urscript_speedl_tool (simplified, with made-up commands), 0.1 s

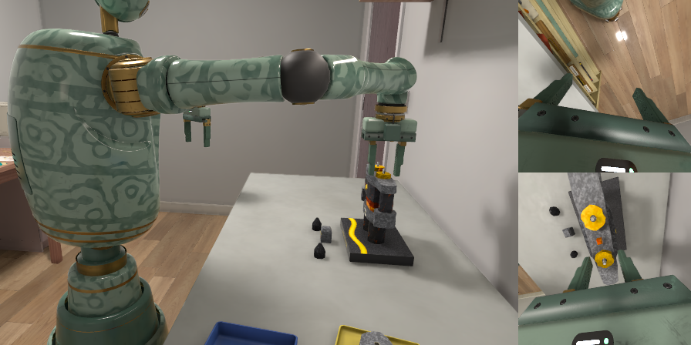R 299 214 830, 1 100 0, 99 -1 -11, 47. L -215 238 1283, 0 100 0, -67 0 75, 110. Base. Camera 422, 1 26 96, 100 -2 0

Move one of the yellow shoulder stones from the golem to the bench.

right: speedl(in_tool([-0.002, -0.001, 0.004, 0.00, 0.00, 0.00]), a=5)
right: rq_move(187)
left: speedl(in_tool([0.000, 0.000, 0.000, 0.00, 0.00, 0.00]), a=5)
left: rq_move(0)
set_base([0.000, 0.000, 0.00])
